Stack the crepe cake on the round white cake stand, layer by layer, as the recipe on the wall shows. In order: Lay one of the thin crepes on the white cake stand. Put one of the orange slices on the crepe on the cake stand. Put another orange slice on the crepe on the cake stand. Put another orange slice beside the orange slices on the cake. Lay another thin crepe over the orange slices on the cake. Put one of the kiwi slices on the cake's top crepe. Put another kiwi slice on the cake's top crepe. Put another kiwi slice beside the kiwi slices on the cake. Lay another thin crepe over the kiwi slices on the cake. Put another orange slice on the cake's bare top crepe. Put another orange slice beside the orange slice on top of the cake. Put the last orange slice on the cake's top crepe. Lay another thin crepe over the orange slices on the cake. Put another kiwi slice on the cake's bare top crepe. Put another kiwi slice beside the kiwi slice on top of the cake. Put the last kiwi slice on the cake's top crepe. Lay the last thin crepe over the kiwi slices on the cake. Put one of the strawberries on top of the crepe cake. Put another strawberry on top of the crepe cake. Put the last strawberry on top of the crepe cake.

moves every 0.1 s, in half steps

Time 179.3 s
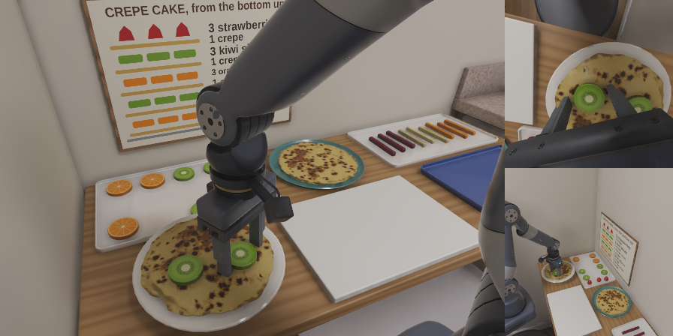C533 R494596334500600500438500421062e537473298

hold
hold
hold
R501478510
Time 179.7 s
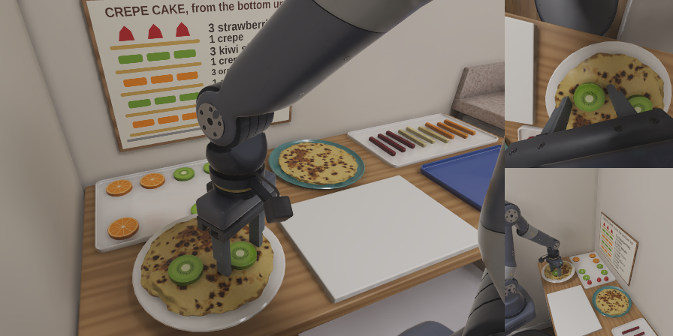C533 R494596334500600500438500421062e536473298

R499462522500500500503
R497468549500498500500
R494482575500496500500
R494492590500496500500
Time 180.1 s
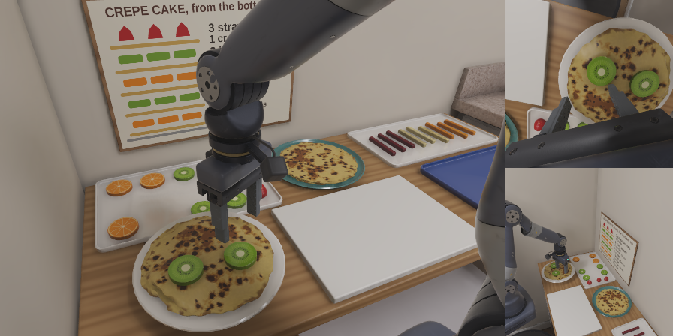C533 R493590344500600500439500420065e537474300

R495498592500496500500
R495500594500496500500
R495502592502496500500
R495508592502496500500
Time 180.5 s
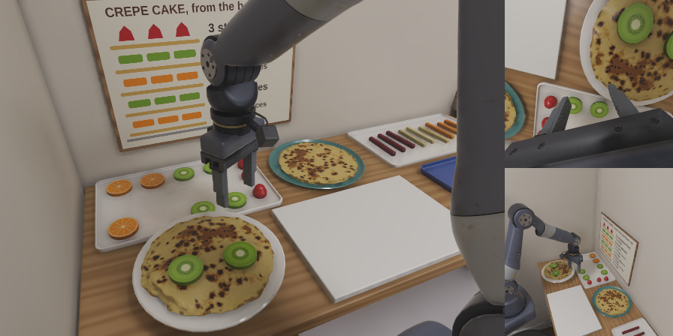C533 R491590367500600500442500418065e532479313

R494518586500496500500
R495532577500496500500
R497542563502494500500
R498542543
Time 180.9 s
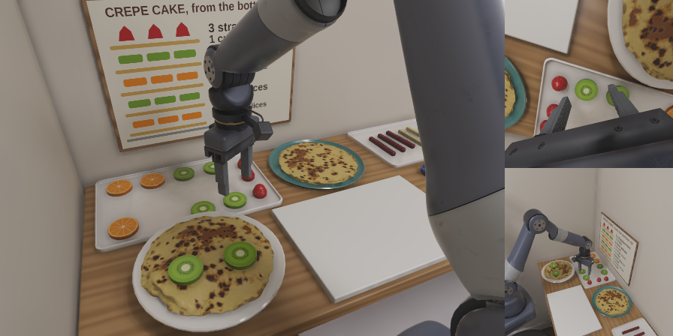C533 R490598383500600499445500416065e527487326

R499536522502496502500
R499520510
hold
hold
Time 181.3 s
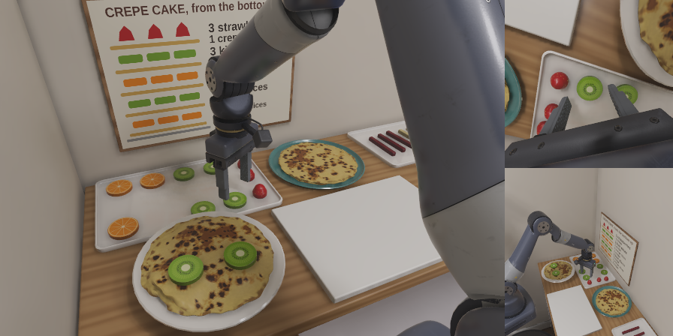C533 R489602385500600500446500416065e526490330

hold
hold
R502510498
R502520498
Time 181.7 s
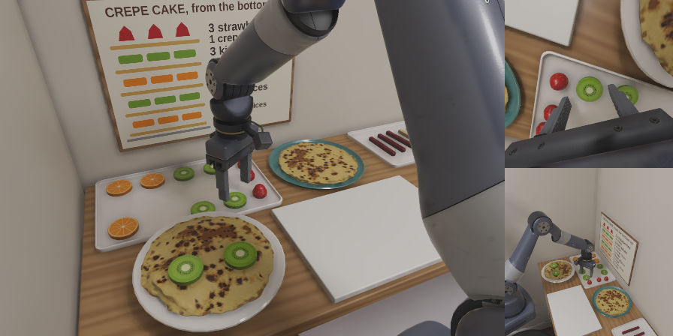C533 R489603385500600500446500416065e526490330

R502530498
R502530500
R502524500
R502516500
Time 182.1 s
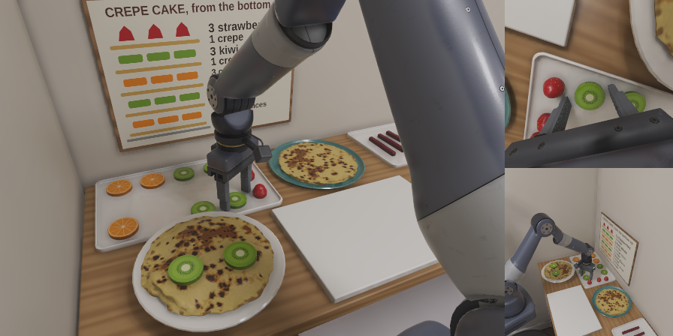C533 R489609385500600500446500416065e524493332

R500506500500500500500
hold
R502498498
R502498498500500500482
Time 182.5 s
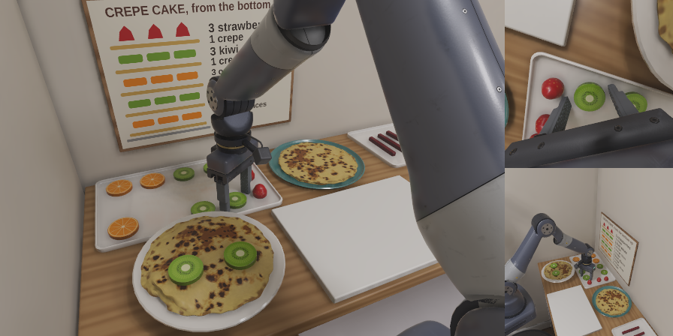C533 R489610385500600500446500416064e523493333

hold
hold
hold
R502500500500500500493
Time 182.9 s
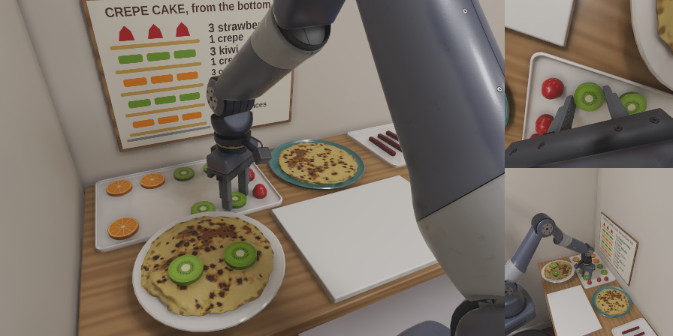C533 R489610385500600500446500416047e523493333

hold
hold
hold
R502500500500500500490
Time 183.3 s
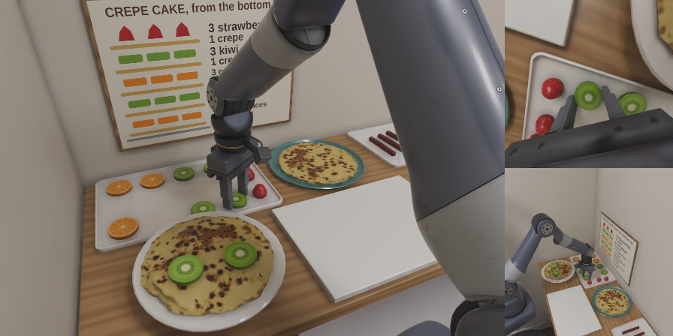C533 R489610385500600500446500416043e523494333

hold
hold
R502500500500500500504
hold
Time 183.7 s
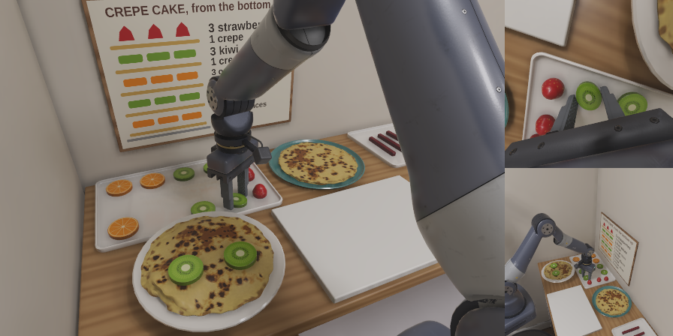C533 R489610385500600500446500416044e523494333

hold
hold
hold
hold
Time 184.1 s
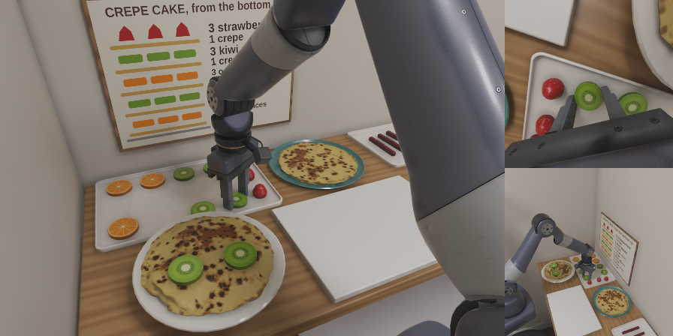C533 R489610385500600500446500416044e523494333

hold
R502494498
R502482498
R500466498
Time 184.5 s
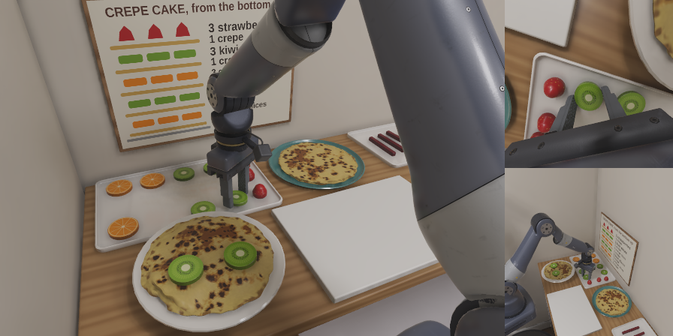C533 R489608385500600500446500416044e524493332

R500452500
R500448498
R502466498
R502488498
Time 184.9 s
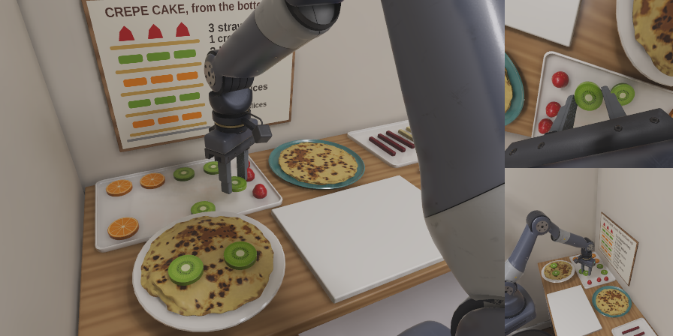C533 R489599385500600500446500416044e526489328

hold
hold
R496484482
R491468461
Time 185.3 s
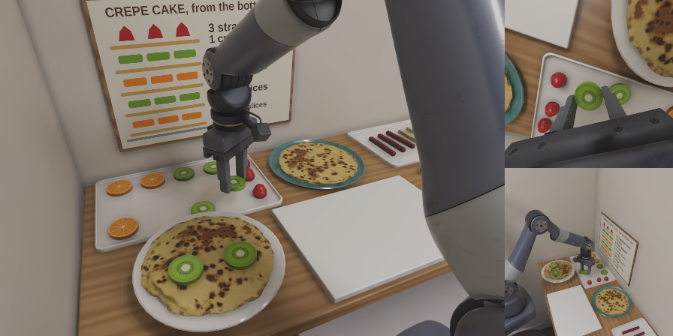C533 R488597383500600500446500416044e526488327

R484458440
R479458424
R478472412
R475486407500500500500
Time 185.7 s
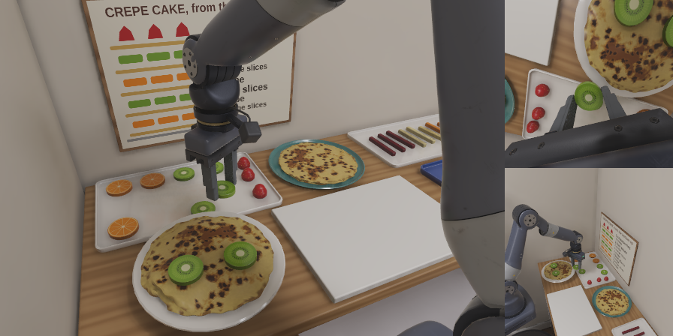C533 R484590365500600500446500416044e528481315

R473496405
R475504411
R483518434
R490530459
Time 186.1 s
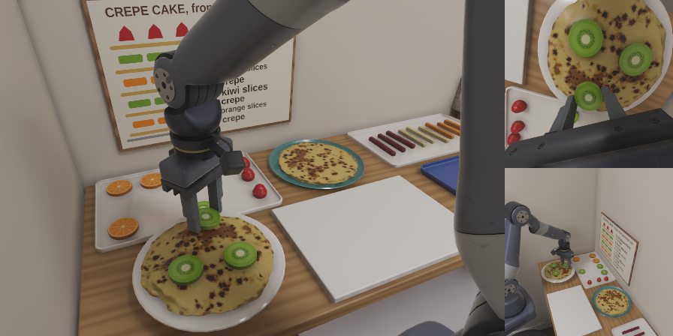C533 R479591349500600501446501416044e528478306

R495528478
R499518492500500500518
R502508500
hold
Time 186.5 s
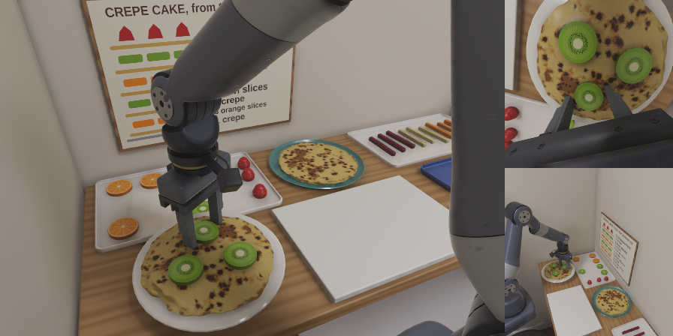C533 R479596347500600500446501416059e526479307

R502500500
hold
hold
hold
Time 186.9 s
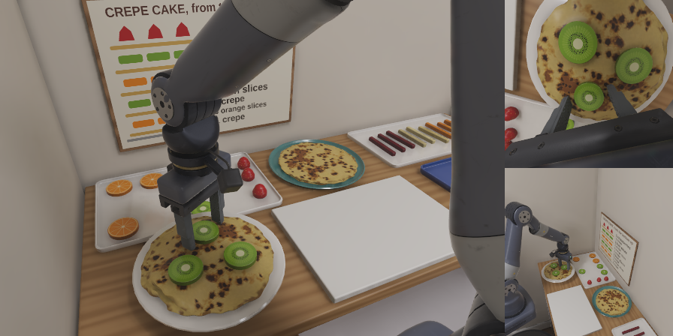C533 R479596347500600500446500416062e526479307

R507478509
R515458524500502502480
R531464550500510502500
R545484577500520500500
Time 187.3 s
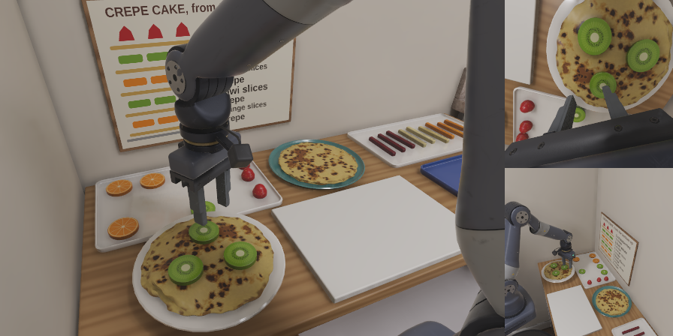C533 R482590352500600500444500417047e530478307

R551494588500524500500
R551498590500524500500
R553504592500524500500
R553508590500524498500
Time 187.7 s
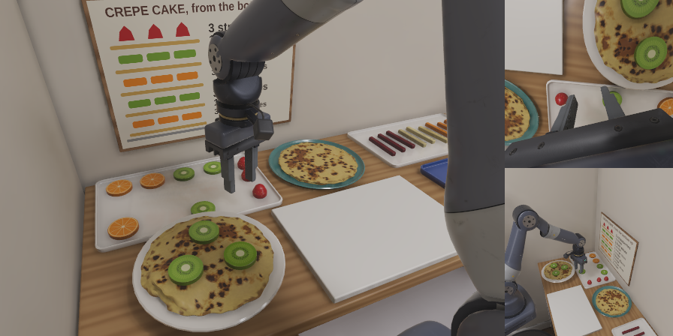C533 R493590372499600500430499429042e532481317

R551512590502524498500
R551514590502524500500
R553514588500522500500
R553514588500522500500
